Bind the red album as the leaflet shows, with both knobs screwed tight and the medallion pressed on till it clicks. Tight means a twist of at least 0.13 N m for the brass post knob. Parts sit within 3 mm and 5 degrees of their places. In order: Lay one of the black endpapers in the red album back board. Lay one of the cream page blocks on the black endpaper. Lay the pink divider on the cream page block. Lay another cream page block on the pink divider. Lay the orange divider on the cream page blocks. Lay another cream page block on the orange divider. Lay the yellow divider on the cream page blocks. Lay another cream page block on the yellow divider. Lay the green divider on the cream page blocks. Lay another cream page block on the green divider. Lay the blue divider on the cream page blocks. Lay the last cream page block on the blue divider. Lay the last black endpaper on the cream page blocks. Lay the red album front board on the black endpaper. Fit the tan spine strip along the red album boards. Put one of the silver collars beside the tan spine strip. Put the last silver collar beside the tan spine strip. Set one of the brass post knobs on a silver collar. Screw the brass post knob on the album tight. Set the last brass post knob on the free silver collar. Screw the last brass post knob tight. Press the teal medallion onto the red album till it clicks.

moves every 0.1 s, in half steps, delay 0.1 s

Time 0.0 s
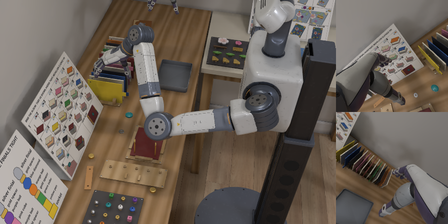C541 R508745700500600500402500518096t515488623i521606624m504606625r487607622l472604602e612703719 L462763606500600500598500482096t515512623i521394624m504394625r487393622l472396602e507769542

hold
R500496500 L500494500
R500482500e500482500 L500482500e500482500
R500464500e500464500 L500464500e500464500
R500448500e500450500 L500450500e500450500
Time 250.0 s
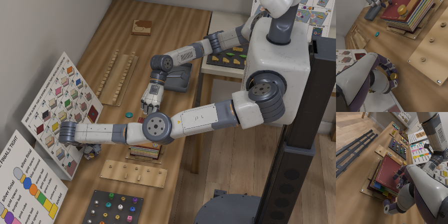C541 R502811599495598483474482405041t515508617i515586618m506543574r490540566l479539560e568775685 L443825559493600502449498414013t515466623i524439625m506439624r490460561l479460555e506753523

L510468501500498498500t501489496i498507498m500505498l500500498
L522450502500496496500r500499497l500500498
L538430501499496494500l500499498
L554412503499494492500t501487496i499508498m500506498e522514410
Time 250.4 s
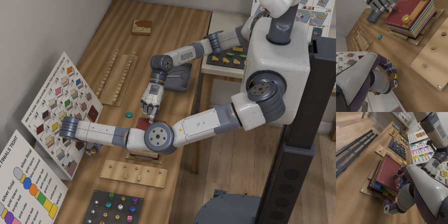C541 R502811599496598483474482405041t515508617i515586618m506543574r490540566l479539560e568775685 L446818559494600502451499413013t515467623i523438625m506438624r490459558l479460553e507756515

L572406504499492492500t502484495i499509497m500507497r499499499l500499499
L598422506499486492500t502483494i498510497m500508497r499499499l500499499
L620448508501480494500r500498499
L636476510500476496500t502482494i498511497m500509497
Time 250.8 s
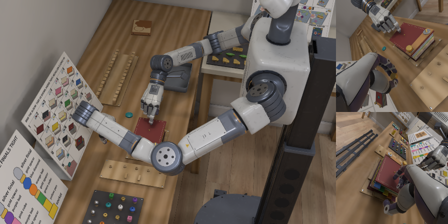C541 R502811599496598483474482405041t515508617i515586618m506543574r490540566l479539560e568775685 L461802560498600500457499410012t515466623i524439625m506439624r490458556l478458551e513759496

L644492510502472498500r500499500
L646500510502472498500
L634504509502474498500
L602506507502480498500e551506448
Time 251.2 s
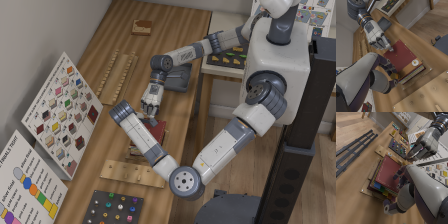C541 R502811599496598483474482405041t515508617i515586618m506543574r490540566l479539560e568775685 L489800561499600500474500403012t515466624i524439625m506439625r490457556l478458551e527766478

L564508505500486498500
L530506503500492498500
Lt501486496i498508497m499507497
Lt501488496i499507497m499506497
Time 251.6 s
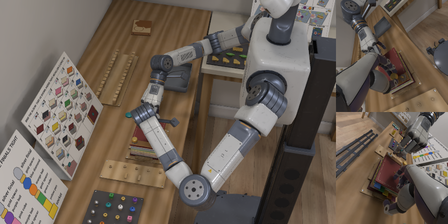C541 R502811599495598483474482405041t515508617i515586618m506543574r490540566l479539560e568775685 L500801562499600500482500402012t515466624i524439625m506439625r490457556l478458551e534767471

hold
Lm500505498
L502502500
L506506497
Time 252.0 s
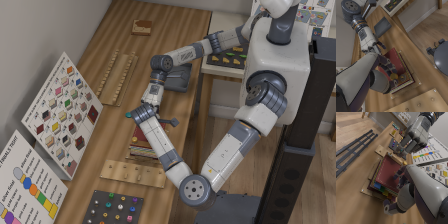C541 R502811599496598483474482405041t515508617i515586618m506543574r490540566l479539560e568775685 L500801562500600500482500402013t515467624i524439625m506439624r490457556l478458551e534767471

L510506495
L510506495
L510504495
L510504495
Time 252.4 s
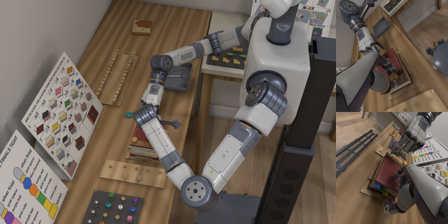C541 R502811599495598483474482405041t515508617i515586618m506543574r490540566l479539560e568775685 L502802561500600500482500402013t515467624i524439625m506439624r490457556l478458551e536768470

L510504495
L506506497
L502508498
L500510500
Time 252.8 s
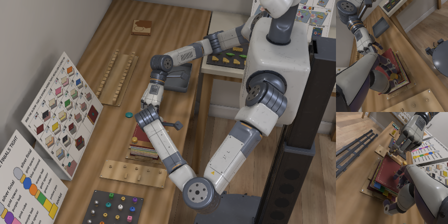C541 R502811599495598483474482405041t515508617i515586618m506543574r490540566l479539560e568775685 L504803560500600500482500402013t515467624i524439625m506439624r490457556l478458551e537768468

L500510500
L500508500
L500508500
L500508500
